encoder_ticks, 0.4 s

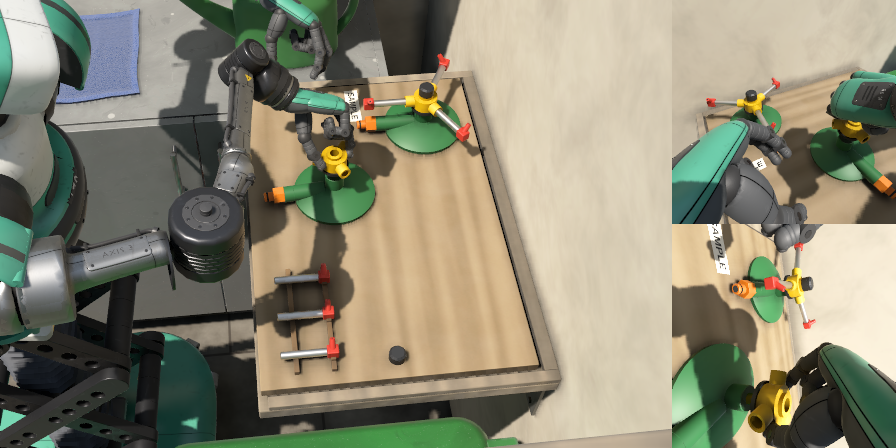R joints 91 -12 -92 75 37 -95 45, 499 155 115, 27 -52 -81, 88 47 -2, 23, tips 15 20 124, 15 71 125, 7 45 62, -11 43 56, -22 42 51. L joints 31 105 -36 113 139 -38 -6, 438 324 152, -9 -57 -81, -99 13 1, 52, tips 15 -13 124, 24 -80 125, 6 -80 125, -10 -40 66, -21 -39 60. Torso joints 263. Base. Camera 436 -788 1191, 4 60 -80, 100 -6 1
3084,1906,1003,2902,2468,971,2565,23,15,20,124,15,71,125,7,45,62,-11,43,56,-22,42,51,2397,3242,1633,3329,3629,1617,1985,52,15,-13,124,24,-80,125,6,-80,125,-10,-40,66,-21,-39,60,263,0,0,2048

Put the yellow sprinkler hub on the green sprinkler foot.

3063,1906,986,2898,2451,984,2578,8,16,32,122,16,58,122,7,45,62,-11,44,55,-21,41,52,2397,3243,1633,3329,3630,1617,1985,52,15,-13,124,24,-80,125,6,-80,125,-10,-40,66,-21,-40,60,263,0,0,2048
